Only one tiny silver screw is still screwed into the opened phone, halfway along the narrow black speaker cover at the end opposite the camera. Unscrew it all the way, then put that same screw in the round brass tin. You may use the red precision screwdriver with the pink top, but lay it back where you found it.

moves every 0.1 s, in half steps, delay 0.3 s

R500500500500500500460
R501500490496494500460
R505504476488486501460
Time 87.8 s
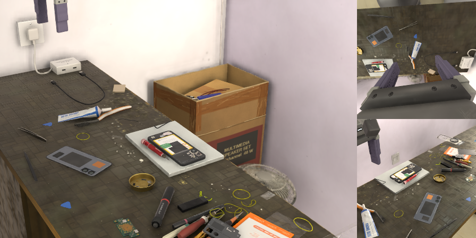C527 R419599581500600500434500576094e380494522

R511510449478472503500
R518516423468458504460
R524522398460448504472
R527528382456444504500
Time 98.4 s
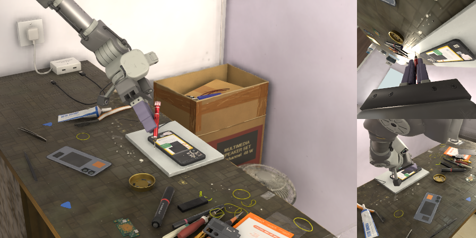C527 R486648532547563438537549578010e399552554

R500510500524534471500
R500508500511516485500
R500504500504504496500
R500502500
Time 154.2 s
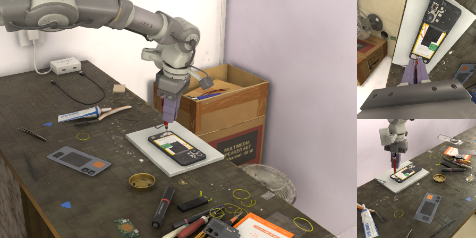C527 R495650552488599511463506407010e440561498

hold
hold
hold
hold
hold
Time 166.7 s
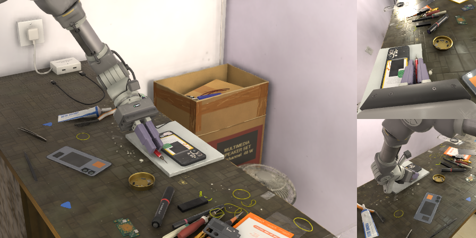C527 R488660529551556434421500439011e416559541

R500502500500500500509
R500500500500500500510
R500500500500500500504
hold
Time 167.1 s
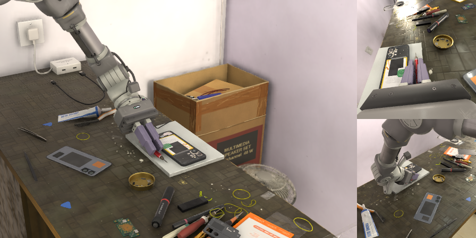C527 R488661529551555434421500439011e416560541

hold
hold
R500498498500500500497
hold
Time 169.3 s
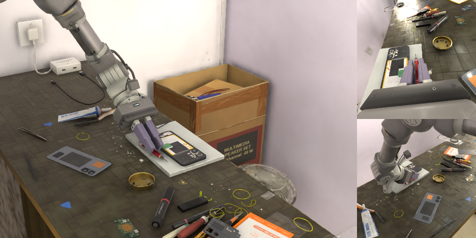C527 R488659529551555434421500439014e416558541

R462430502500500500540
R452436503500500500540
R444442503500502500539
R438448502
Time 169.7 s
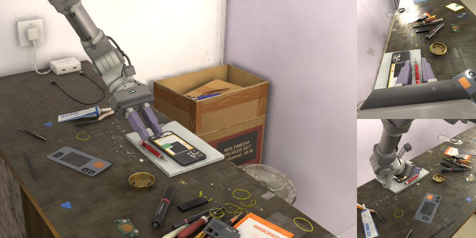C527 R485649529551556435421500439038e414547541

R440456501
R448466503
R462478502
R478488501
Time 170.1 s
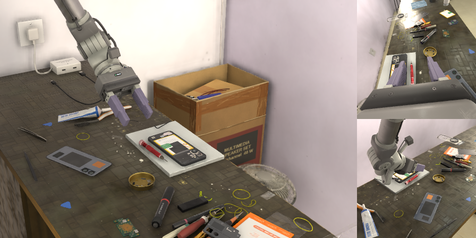C527 R476639530551556435421501439065e408535541

hold
hold
hold
hold
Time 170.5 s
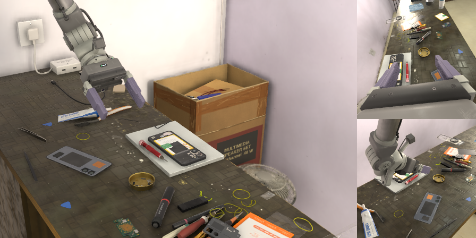C527 R469634530551556435421501439093e404529541

hold
hold
R502500498
hold
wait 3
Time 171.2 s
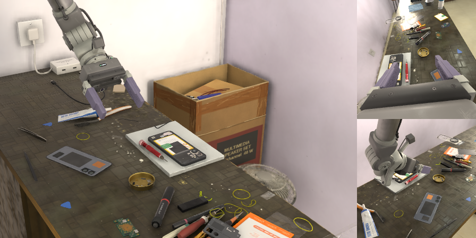C527 R468634530551556434420501439093e404529541

hold
hold
hold
hold
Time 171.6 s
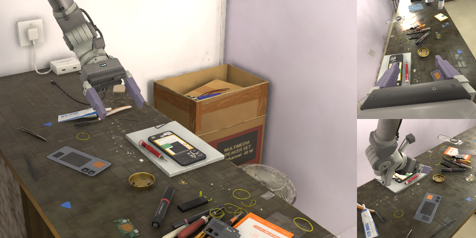C527 R469634530551556434420501439093e404529541

hold
hold
hold
hold
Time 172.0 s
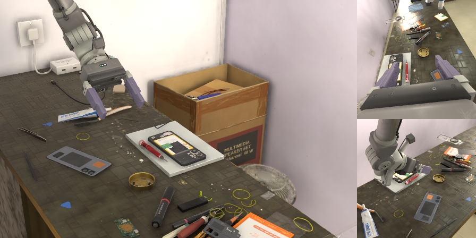C527 R469634530551556434420501439093e404529541

done
